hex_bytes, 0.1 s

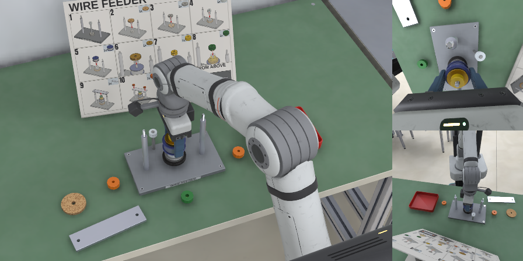R -29 1168 954, 1 100 0, -36 0 93, 55. Camera 2099, 1 76 65, 100 -2 0

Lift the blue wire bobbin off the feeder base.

800800744800800800963
